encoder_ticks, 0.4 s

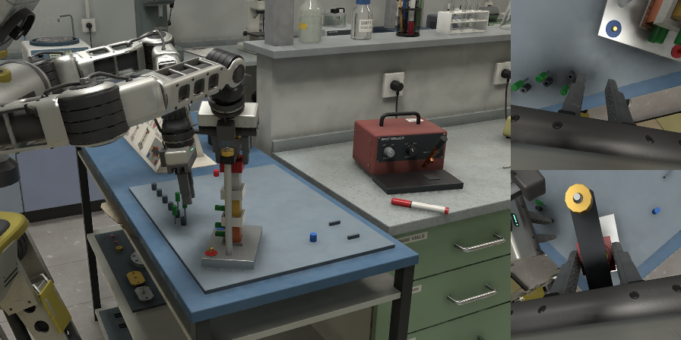R joints 101 11 -92 71 -70 74 -27, 503 63 222, 2 38 -92, 100 -5 0, 44. L joints 102 42 -110 119 -94 73 78, 395 139 101, 12 -1 -99, 1 -100 1, 28. Torso joints 432. Base. Camera 627 -1059 607, -6 94 -34, 100 7 0
3197,2168,1006,2855,1254,2888,1737,44,3213,2521,797,3402,977,2882,2934,28,432,0,0,2048

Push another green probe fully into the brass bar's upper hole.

3193,2164,1002,2851,1254,2891,1736,35,3203,2536,789,3257,1181,2965,2734,28,431,0,0,2048
